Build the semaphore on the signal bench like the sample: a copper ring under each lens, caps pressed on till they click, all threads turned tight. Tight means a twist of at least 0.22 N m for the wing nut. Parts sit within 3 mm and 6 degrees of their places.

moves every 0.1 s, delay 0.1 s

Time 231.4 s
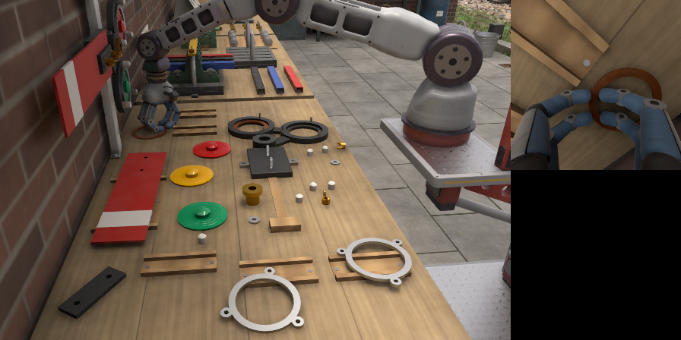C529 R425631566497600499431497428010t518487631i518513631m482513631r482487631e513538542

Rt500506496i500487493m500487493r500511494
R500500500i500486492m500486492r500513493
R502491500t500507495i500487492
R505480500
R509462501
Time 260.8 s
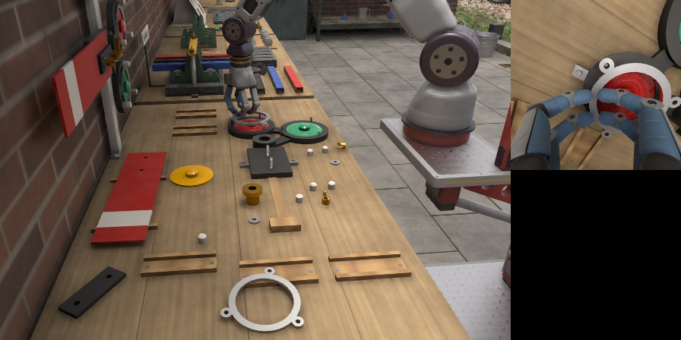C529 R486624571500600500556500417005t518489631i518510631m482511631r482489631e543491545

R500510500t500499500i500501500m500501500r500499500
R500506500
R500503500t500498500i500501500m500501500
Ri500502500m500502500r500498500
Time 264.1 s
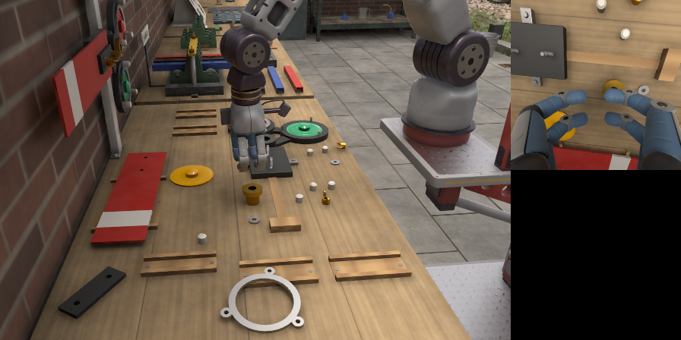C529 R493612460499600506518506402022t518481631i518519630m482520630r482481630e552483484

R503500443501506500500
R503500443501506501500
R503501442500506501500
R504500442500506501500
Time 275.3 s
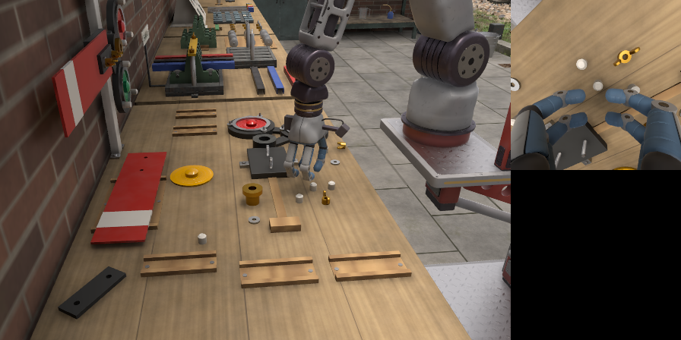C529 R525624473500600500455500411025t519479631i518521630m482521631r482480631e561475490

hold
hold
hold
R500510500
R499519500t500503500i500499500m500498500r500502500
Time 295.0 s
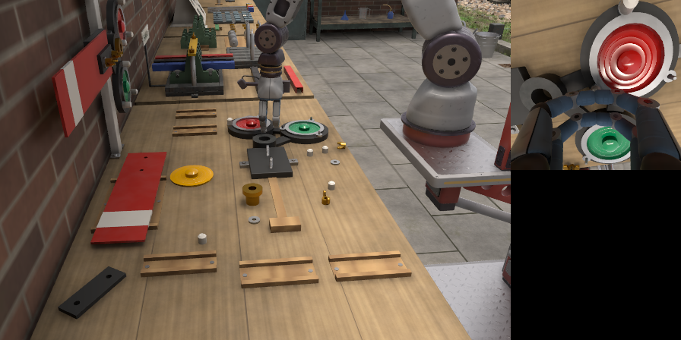C529 R506622547499600500508500600000t518494628i518504628m482505629r482495630e554479532

R495475482500495499500t500494503i500508503m500508502r500493502
R491474468500492500500t501493502i500510502m500509502r500491502
R488480456500490500500t501490501i500511501m500511501r500489501
R486489450500488500500r500492500
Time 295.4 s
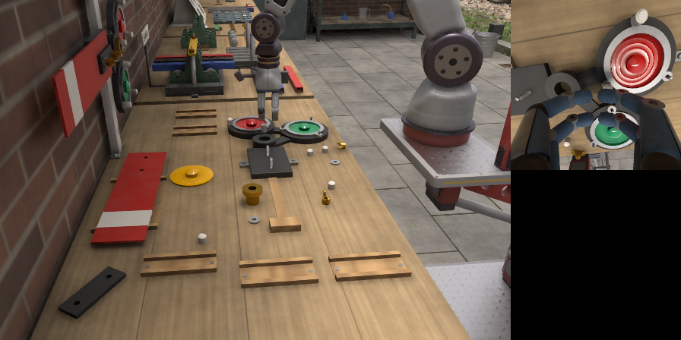C529 R504613538499600500500500600012t518486631i518514630m482514631r482486631e559474524

R485495446499486499500i500505500m500505500
R485498444499486500500
R485500444499486500500
R485500443500486500500
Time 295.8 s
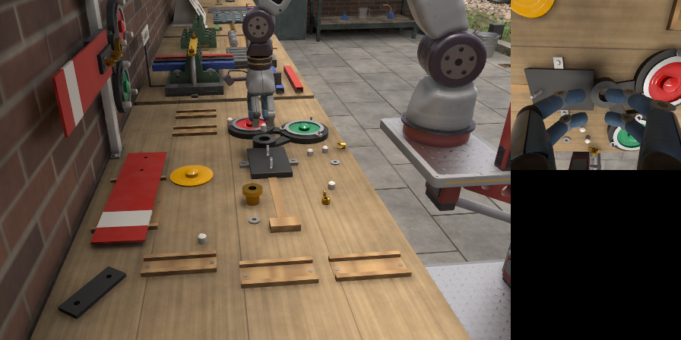C529 R498611516500600500481500598025t519480631i518520631m482520631r482480631e557475514

R484500443500486500500
R484500443499486500500
R484500444499486500500
R484500443499486500500
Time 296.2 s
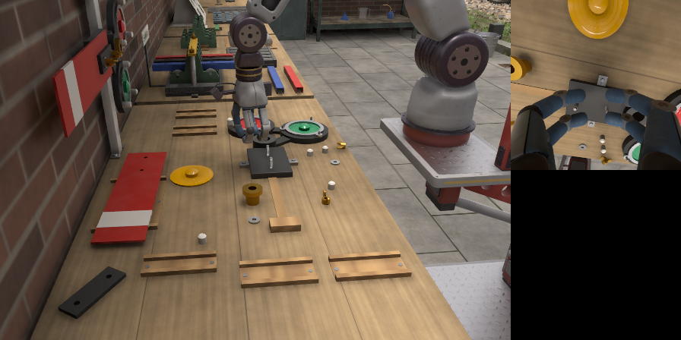C529 R492611493500600500462500593025t519479631i518520631m482520631r482480631e553478502

R484500443499486500500
R485501443499486500500
R485501443499486500500
R485501443500485500500
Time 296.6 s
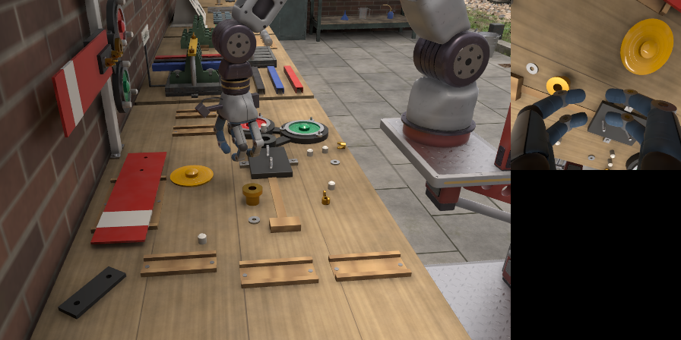C529 R486611470500600500445500583025t519479631i518520631m482520631r482480631e548483490

R484500444500486501500
R484502444499486501500
R484505446499486500500
R485510448499487500500
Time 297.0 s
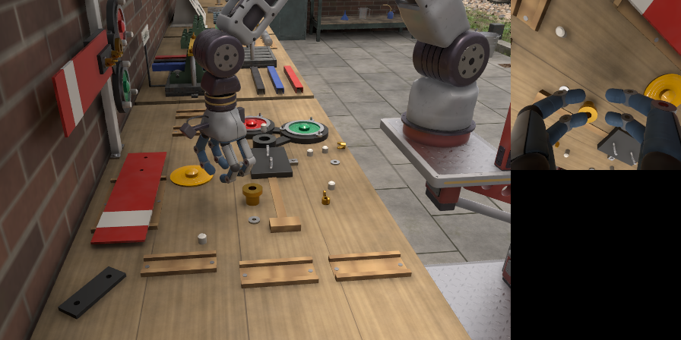C529 R479611447500600500429500570025t519479631i518520631m482520631r482480631e544491479

R487518453499489500500
R490525460499490500500
R493527473500493500500
R496522486
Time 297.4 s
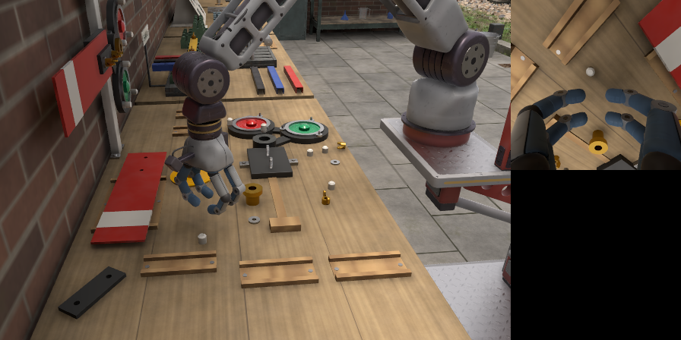C529 R474619428501600500419500558025t519479631i518520631m482520631r482480631e539503468

R498513495
hold
R500501500
hold
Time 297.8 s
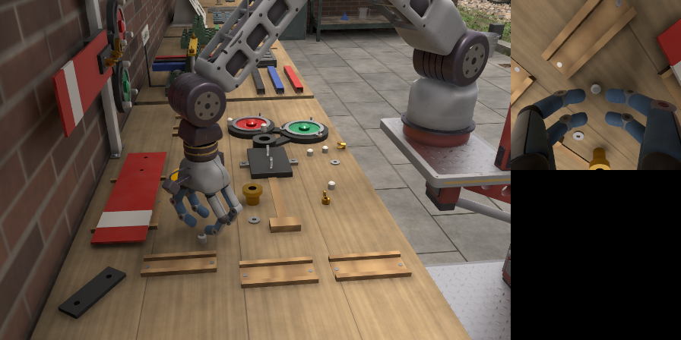C529 R473624426500600500418500557025t519479631i518520631m482520631r482480631e537505467

R500500500500499500500
hold
R500504500
R501513501
R501519502t500505500i500496500m500496500r500504500
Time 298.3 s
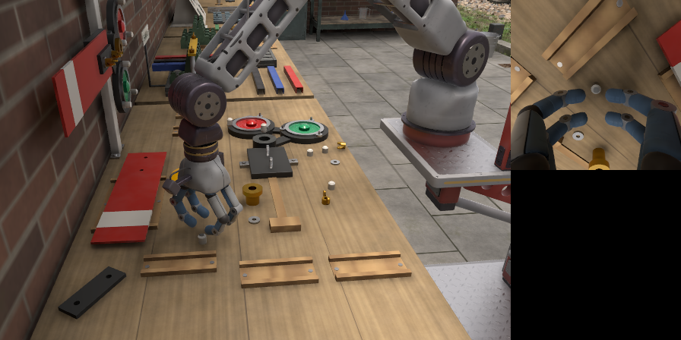C529 R474625426500600500418500557025t519479631i518520631m482520631r482480631e537506467

R500518501t500506500i500495500m500495500r500505500
R500512500t500506500i500495500m500495500r500505500
Ri500495500m500495500r500505500
Rt500503500i500495500m500495500r500505500
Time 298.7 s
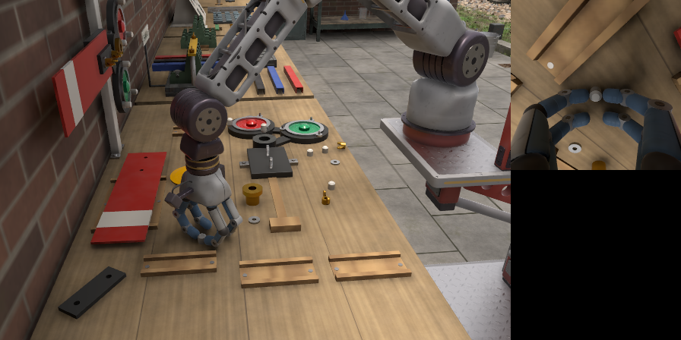C529 R474631426500600500418500557014t519486631i518516631m482516631r482485631e535509466

R500500500t500499499i500498499m500498499r500502499
Rt500502497i500494497m500496497r500505497
Rt500505496i500491494m500493495r500507495
Rm500493496r500507496
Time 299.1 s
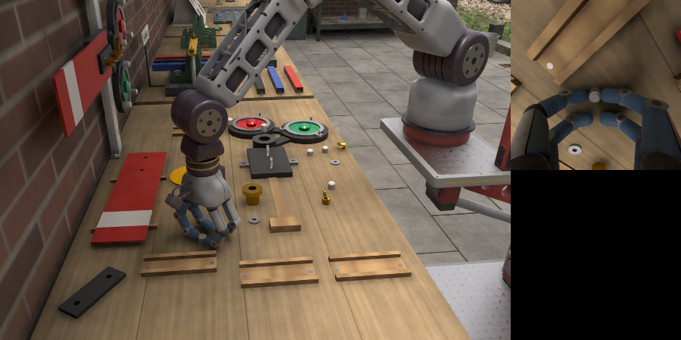C529 R474631426500600500418500557012t519486630i518514630m482511629r482490629e535509466

R500495501t500507497i500490495m500493497r500507497
R500487502i500490496
R501477508t500507497
R503470518
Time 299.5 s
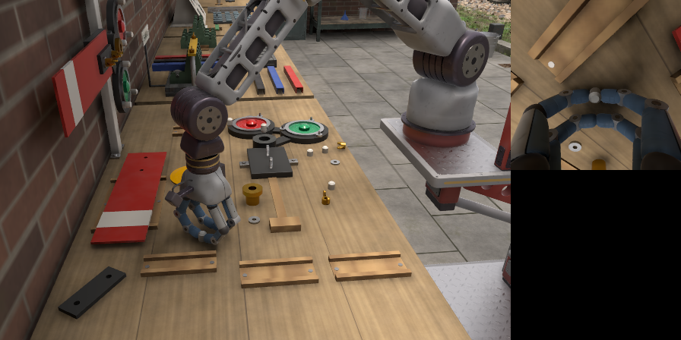C529 R474628427500600500418500557011t519486630i518513630m482507627r482494627e537506467

R506470531
R508477542
R509486549
R510492553
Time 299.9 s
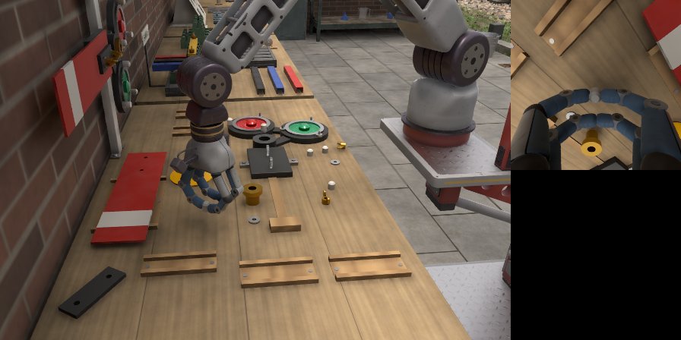C529 R476617441500600500418500557011t519486631i518513630m482507627r482494627e541494477

R511496554500500500500
R510499555
R510500555m500497499r500503499
R511500556
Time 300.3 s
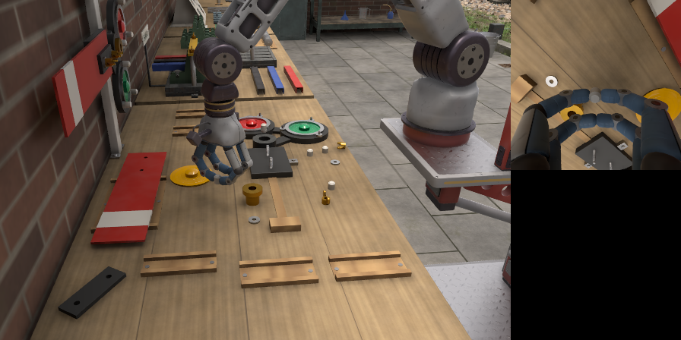C529 R480616463500600500417500556011t519486631i518513630m482507627r482494627e544487489

R511499555
R510500555t499506497i500491496
R510501555
R511500556r500502499
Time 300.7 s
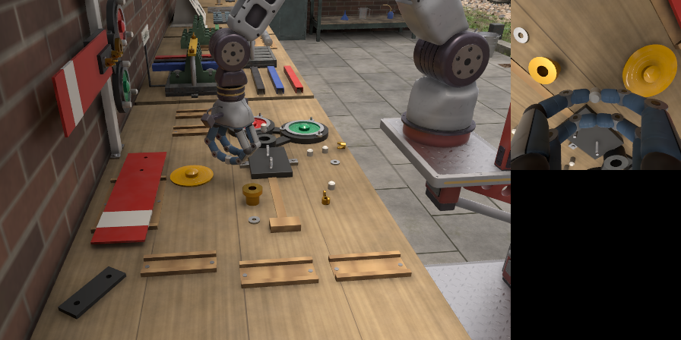C529 R485616485500600500417500556011t518486631i518513630m482507628r482494628e547483501

R511500556t500505497i500492496m500498499
R511500555500500500500
R510500555
R510500555r500501499
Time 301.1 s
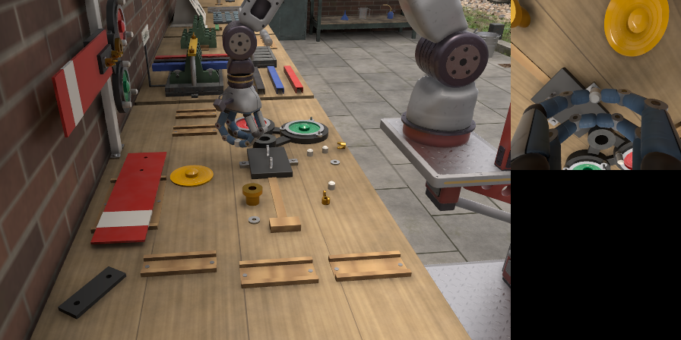C529 R489616508500600499417500556011t518486631i518513630m482507628r482494628e549480513

R510500555
R511500555
R510500555
R510500555
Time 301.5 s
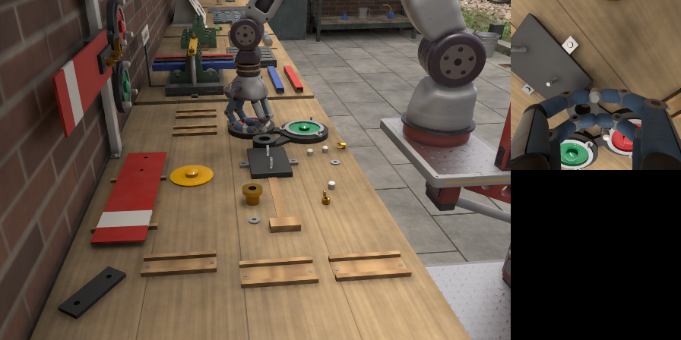C529 R493616531500600499417500556011t518486631i518513630m482507628r482493628e551479524

R510501555t500506497i500491496r500503499
R511501555
R511501555
R510501554t501505497
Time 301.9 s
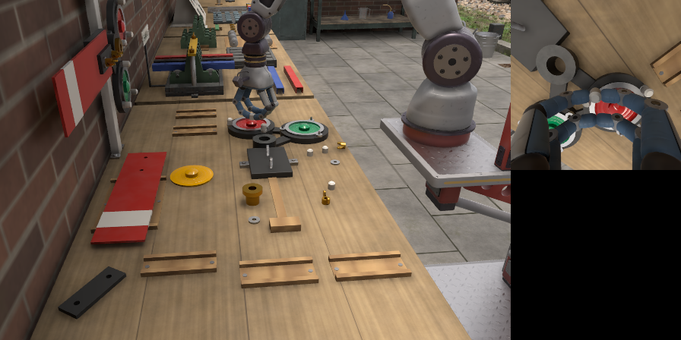C529 R498616553500600499417500556011t518486631i518513630m482507628r482494628e553480536

R509503553
R509507551500500500500
R508509542i499492496r500501499
R506510529i499492496
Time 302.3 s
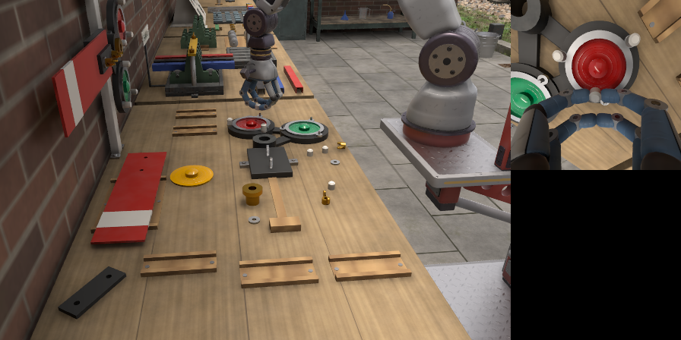C529 R502618575500600499417500556011t519486631i518513630m482507628r482494628e554483547

R503508516
R501505508r500502499
R500502503
R500501501
